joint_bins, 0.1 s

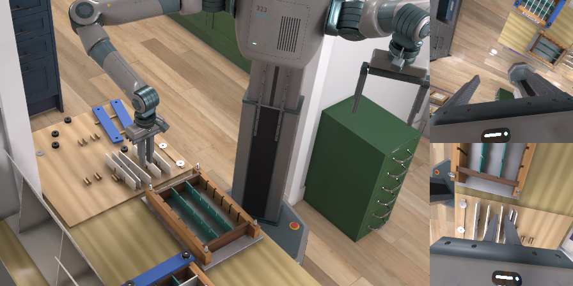R joints 80 59 -113 119 69 -66 7, 467 -328 975, 0 0 -100, 85 -52 0, 19. L joints 138 48 -120 92 -60 97 -143, 576 359 1454, 0 0 -100, 0 -100 0, 128. Torso joints 923. Base. Camera 1837 224 2320, -74 -17 -65, -28 96 7

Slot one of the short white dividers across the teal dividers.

124 130 127 126 125 132 126 37 128 128 128 128 128 128 128 255 128 128 128 128
